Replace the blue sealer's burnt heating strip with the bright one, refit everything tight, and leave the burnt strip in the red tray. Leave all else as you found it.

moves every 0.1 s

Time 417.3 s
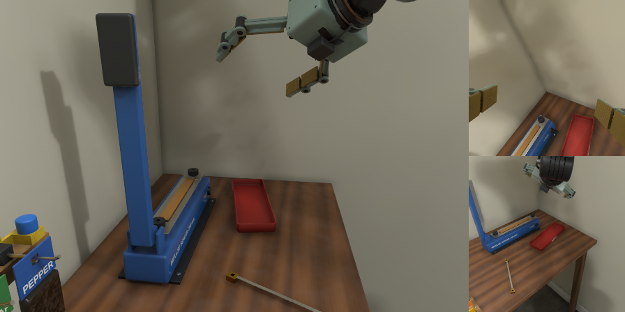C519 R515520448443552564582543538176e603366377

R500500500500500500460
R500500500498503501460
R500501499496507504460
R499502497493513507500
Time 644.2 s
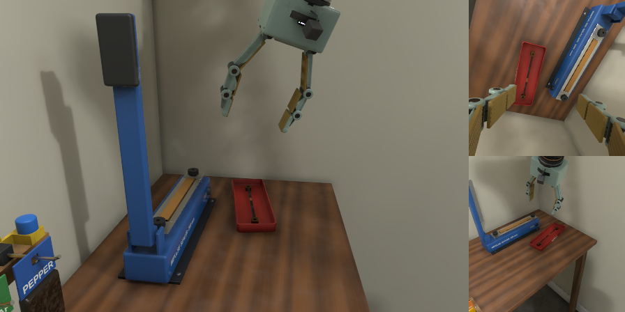C519 R516539436467592519406470482120e606367385

hold
hold
hold
hold
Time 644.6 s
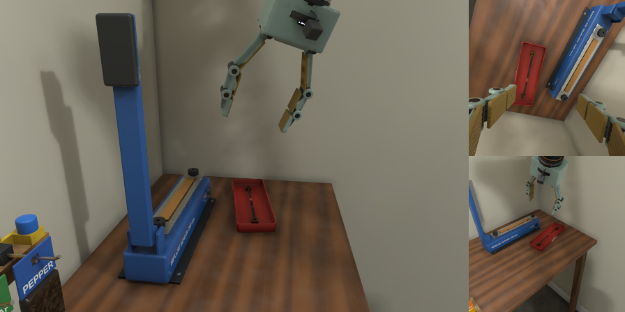C519 R516539436467592519406470482120e606367385

done
